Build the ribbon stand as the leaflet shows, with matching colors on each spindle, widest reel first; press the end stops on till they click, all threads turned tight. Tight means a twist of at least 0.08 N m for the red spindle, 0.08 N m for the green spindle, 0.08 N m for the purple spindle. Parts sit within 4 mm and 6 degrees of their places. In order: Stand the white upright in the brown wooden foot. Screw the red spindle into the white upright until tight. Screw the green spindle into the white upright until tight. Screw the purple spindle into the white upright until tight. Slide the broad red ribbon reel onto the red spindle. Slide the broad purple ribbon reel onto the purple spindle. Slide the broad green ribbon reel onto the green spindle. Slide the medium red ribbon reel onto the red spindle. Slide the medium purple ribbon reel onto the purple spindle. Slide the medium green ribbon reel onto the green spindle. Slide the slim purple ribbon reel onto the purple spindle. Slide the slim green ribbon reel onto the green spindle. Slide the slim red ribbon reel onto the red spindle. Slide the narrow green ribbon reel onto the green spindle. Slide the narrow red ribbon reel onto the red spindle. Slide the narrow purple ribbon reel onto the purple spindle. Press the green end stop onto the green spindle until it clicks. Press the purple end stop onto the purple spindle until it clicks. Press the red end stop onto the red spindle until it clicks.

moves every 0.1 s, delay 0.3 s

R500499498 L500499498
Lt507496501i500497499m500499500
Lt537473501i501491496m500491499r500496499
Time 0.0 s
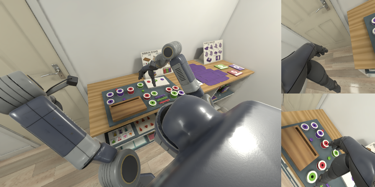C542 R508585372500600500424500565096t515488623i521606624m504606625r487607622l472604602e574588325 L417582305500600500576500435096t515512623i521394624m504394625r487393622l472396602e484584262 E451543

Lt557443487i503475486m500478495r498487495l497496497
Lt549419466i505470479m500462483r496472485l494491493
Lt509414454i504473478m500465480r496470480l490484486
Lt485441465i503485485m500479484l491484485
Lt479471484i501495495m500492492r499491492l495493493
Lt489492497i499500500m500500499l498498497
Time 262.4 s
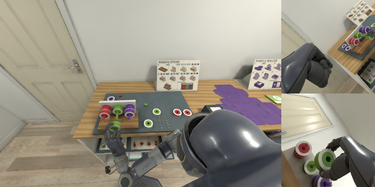C542 R462625316494500600451413497056t515511624i524582626m506582625r490542556l478542551e547628300 L372570267516591539466542416000t521456580i518453624m506456574r490460566l478461560e385595194 E467542

R501499500
hold
R502500502501501500500
R502501506
R502502508501500500500e503499500
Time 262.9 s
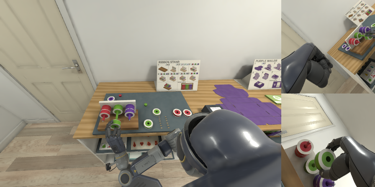C542 R462625318494500600450413497056t515511624i524582626m506582625r490542556l478542551e547627301 L372570267516591539466542416000t521456580i518453624m506456574r490460566l478461560e385595194 E467542

R502501510502500500500
R502500510
R501500511
R501499516
R500499522
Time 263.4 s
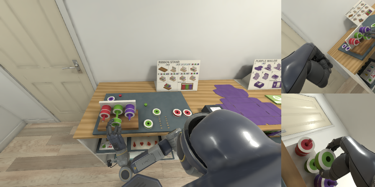C542 R462626323495498600450413495056t515511624i524582626m506582625r490542556l478542551e548627301 L372570267516591539466542416000t521456580i518453624m506456574r490460566l478461560e385596194 E467542

R500499525t502521497r500501500
R500499525
R501499521
R501499514
R501499508
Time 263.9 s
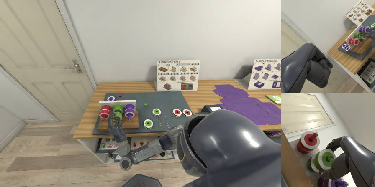C542 R461626333495498600450414495056t515511624i524582626m506582625r490543556l478542551e549625305 L372570267516591539466542416000t521456580i518453624m506456574r490460566l478461560e385595194 E467542

R501499503
hold
hold
R501501501500500502500t501516498i499492499m500492498
R502501500500500503500t500505500i500497500m500497500
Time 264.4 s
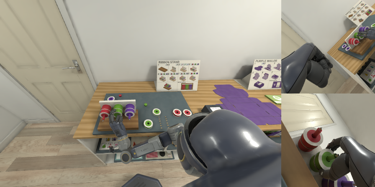C542 R461626339495498600450413495056t515511624i524582626m506582625r490543556l478542551e550623307 L372570267516591539466542416000t521456580i518453624m506456574r490460566l478461560e385596194 E467542

Rt500499500i500501500m500501500
Rt500498500i500502500m500502500
Rt500497500i500503500m500503500
Rt500496500i500504500m500504500
Rt500490500i500509500m500509500r500498504l500498504
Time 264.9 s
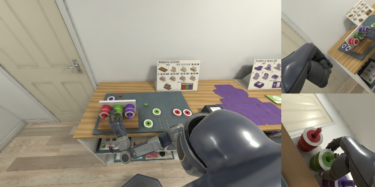C542 R461626339495498600452412496060t515509624i524584626m506584625r490543556l478542551e549624306 L372570267516591539466542416000t521456580i518453624m506456574r490460566l478461560e385596194 E467542

R501499498t500492500r500499503l500499503
R501500493500500499500r500498506l501498505
R501500486500500498500t500499500r500500504
R502499478r500500504l500500502
R503499473500500499500r500500502l500500502
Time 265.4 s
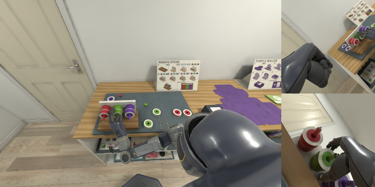C542 R461626338495498600452413496079t515500624i524593626m506593625r490541560l478540554e549624306 L372570267516591539466542416000t521456580i518453624m506456574r490460566l478461560e385595194 E467542

R503500469r500500502
R502500467r500500502l500500502e496509486
R502500473l500500502
R503497483r500499501
R505487496496499501500t500506501i500498500m500497500
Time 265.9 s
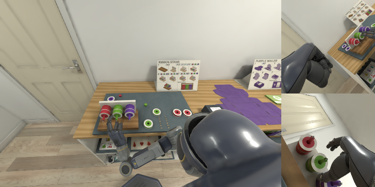C542 R462626325495498600450414496079t515500624i524594626m506594625r490541564l478539558e548626303 L372570267516591539466542416000t521456580i518453624m506456574r490460566l478461560e385595194 E467542

R507475508491499501500t500502500m500498500
R507464519487498501500t500506500i500498500m500497500l501500500
R507457525483497502500t500498500i500501500m501500500
R505456531482498502500t500498500i499500500m500501500
R501459535482498502500i499500500m500501500e511498498
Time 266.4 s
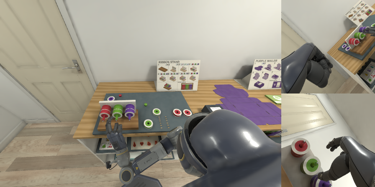C542 R464619321494508600451413503074t515503625i524592626m506592625r490540566l478539559e549626303 L372570267516591539466542416000t521456580i518453624m506456574r490460566l478461560e385595194 E467542

R497466539482498502500i500499500
R493472543482498502500e490502501
R489480546482498502500e480496514
R485488548482499501500e476490524
R482497549482500501500e476483529
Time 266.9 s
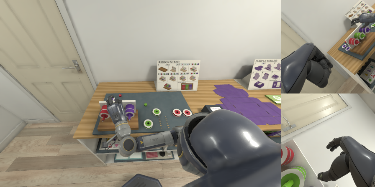C542 R463599341490541590452418532075t515502625i523592626m506592625r490540566l479539559e555623305 L372570267516591539466542416000t521456580i518453624m506456574r490460566l478461560e385595194 E467542

R480504549482500501500e478479529
R479510547481500500500e480479526
R479516544481500500500e481479523
R480521540481500499500
R481524537481500498500
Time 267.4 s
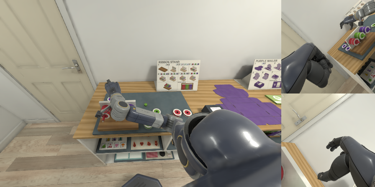C542 R453597366488570571452434558075t515502625i524592626m506592625r490540566l479539559e543616317 L372570267516591539466542416000t521456580i518453624m506456574r490460566l478461560e385595194 E467542

R482527532481499498500
R483530529481499498500
R485531525482500497500
R487532522482500496500
R489532519481500495500
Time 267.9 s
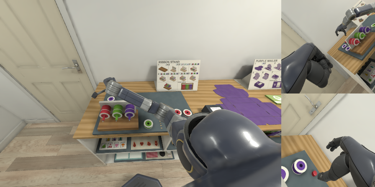C542 R441610385491591541449460576075t515502625i524592626m506592625r490540566l479539559e532606327 L372570266516591539466542416000t521456580i518453624m506456574r490460566l478461560e385595194 E467542

R491531516482499495500
R494526511485499497500
R497520506489500498500
R499511503494501498500
R501504500
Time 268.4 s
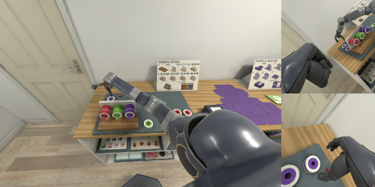C542 R434626394498600508446492584075t515502625i524592626m506592625r490540566l479539559e519596331 L372570266516591539466542416000t521456580i518453624m506456574r490460566l478461560e385595194 E467542

hold
hold
hold
hold
R502500500
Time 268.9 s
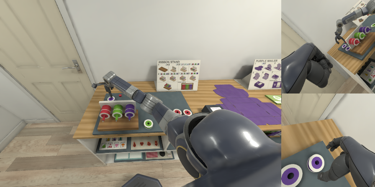C542 R433631395500600500446500584075t515502625i524592626m506592625r490540566l479539559e514592331 L372570266516591539466542416000t521456580i518453624m506456574r490460566l478461560e385595194 E467542

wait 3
R501512500e499501499
R500524499e499505497
R500531499500500501500e498508495
R501531499t500503500i500497500m500496500
R501525499i500496500m500495500
R501517499t500503500i500496500m500495500
